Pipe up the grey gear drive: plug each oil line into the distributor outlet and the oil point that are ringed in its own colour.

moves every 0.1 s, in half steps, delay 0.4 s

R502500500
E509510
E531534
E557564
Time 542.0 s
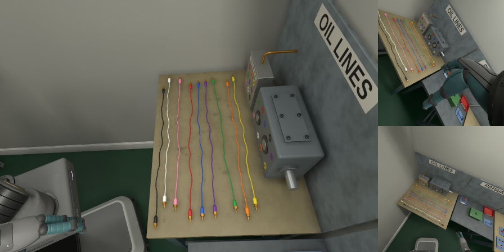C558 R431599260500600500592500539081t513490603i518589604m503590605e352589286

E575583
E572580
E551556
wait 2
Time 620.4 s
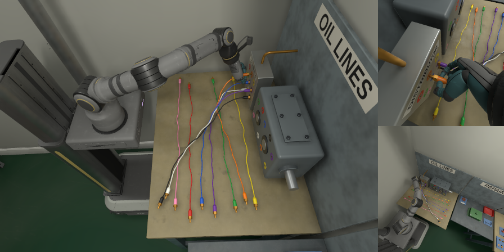C558 R546669418554570547497557418001t513530589i516550591m506538553e461613368

R478498499t502506497i500493497
Rt502503498i500496498
R494500499
hold
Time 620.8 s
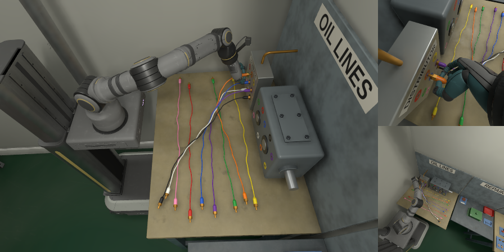C558 R545669418554570547497557418001t515530590i516549591m506538553e460612367

hold
hold
hold
hold
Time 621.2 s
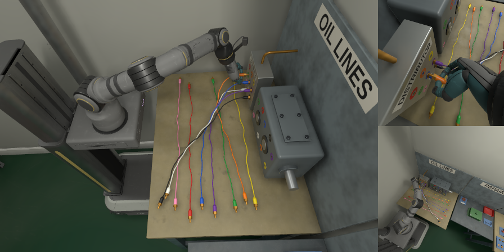C558 R542669418554570547497557418002t516529590i515550592m506538553e459611366

R506500499501488504500
R510502499501478508500
R516502498501478508500
R516502498
R516498500
R514498500
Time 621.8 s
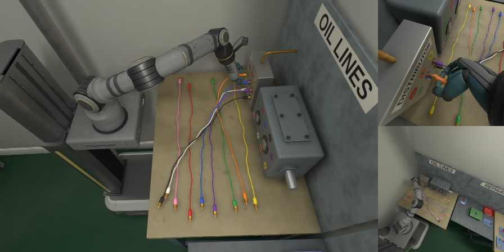C558 R542669418553570547497557418002t516529590i515549591m506538553e459611365

R514498500
R512500498
R508500499
hold
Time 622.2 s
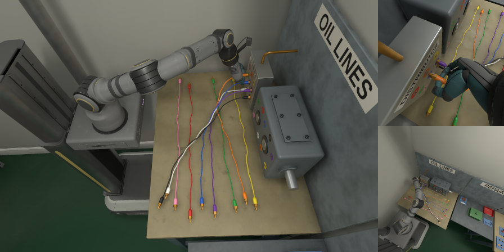C558 R545669418546572552503558418002t516529590i515550591m506538553e460613365

Rt500505498i501494497
Rt500506498i501493497
Rt500507497i501492496
Rt501509497
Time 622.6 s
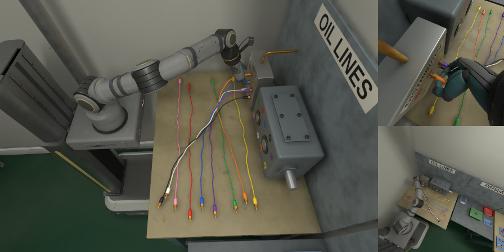C558 R546669418546572552503558418002t516529589i515550591m506538553e461614367

R504498499t502512495i502489494
R508498499499504496500t503517491i504484490
R512498500499508494500i504483489
R516498500499512490500t503517491
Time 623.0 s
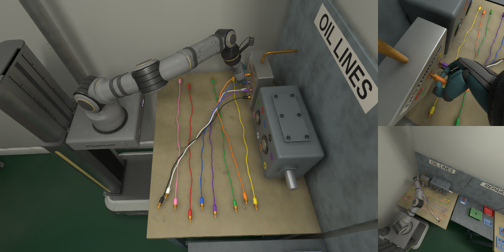C558 R546669418546572552503558418002t515529589i515549591m506538553e461614367

R518498500501514490500
R520498499
R522498499501508494500
R526498499
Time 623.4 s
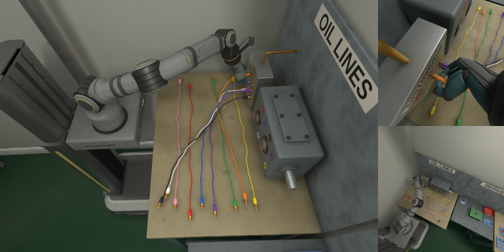C558 R547669419548571551502557418001t515530589i515549591m506538553e461614367

R526500499
R522500499
hold
hold
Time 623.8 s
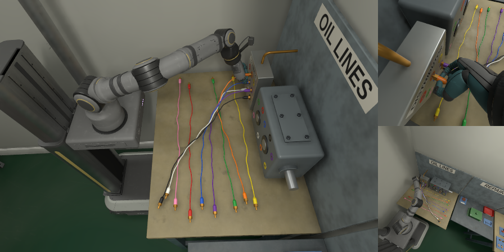C558 R548669419553569549500558418001t514530589i515549591m506538553e462614368

hold
hold
R510500499t504512494i503486492
R506500499t501504498i501495498
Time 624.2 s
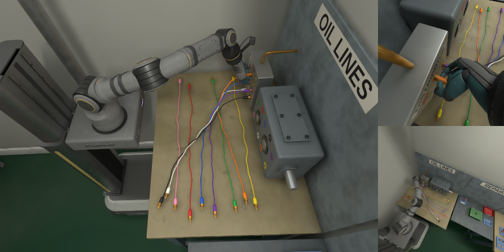C558 R550669419554569548500558418000t513531589i515550591m506538553e462615370

R502500500t500499500i500500501
R496498499t500499500i500501500
R485488494t501498500i500501499
R472476488498498500500t501498500i500502499
R452466484496486497500t500495501i499505499m500500501
